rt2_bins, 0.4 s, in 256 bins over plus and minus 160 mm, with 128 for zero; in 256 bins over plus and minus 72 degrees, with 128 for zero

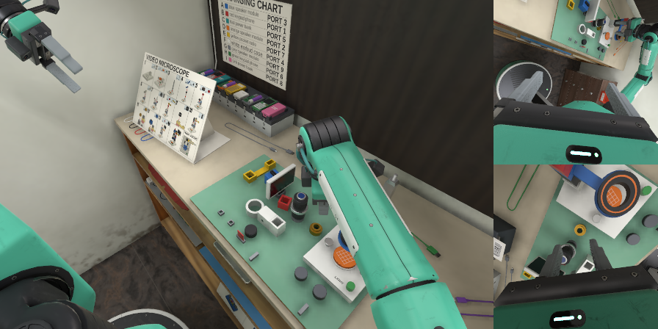R 560 -405 162, 22 -8 -97, -91 -38 -18, 47. L 405 145 406, 13 -64 -76, -17 -77 62, 110. Camera 132 -470 651, 62 40 -68, 52 -85 -3

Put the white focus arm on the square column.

0 117 187 107 136 145 74 146 128 128 128 128 128 128 0
